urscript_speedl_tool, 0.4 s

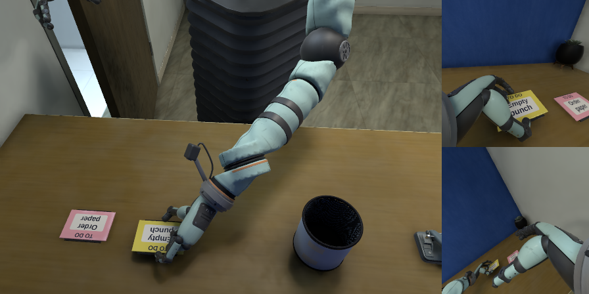R -283 263 578, 66 29 -70, -74 8 -67, 81, tips 13 -10 103, 18 89 104, 3 90 105. L -113 520 242, -76 64 6, 8 0 100, 38, tips 13 -4 96, 13 -72 96, 5 -37 56. Camera 545, -1 75 66, 100 1 0

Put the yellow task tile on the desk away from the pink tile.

speedl(in_tool([0.000, 0.000, 0.000, 0.00, 0.00, 0.00]), a=5) # right
rq_move(0) # right
set_thumb([0.000, 0.000, 0.000]) # right
set_index([0.000, 0.000, 0.000]) # right
set_middle([0.000, 0.000, 0.000]) # right
speedl(in_tool([0.023, 0.010, -0.013, 0.00, 0.00, 0.00]), a=5) # left
rq_move(183) # left
set_thumb([0.000, 0.000, 0.000]) # left
set_index([0.000, 0.000, 0.000]) # left
set_middle([0.000, 0.000, -0.004]) # left
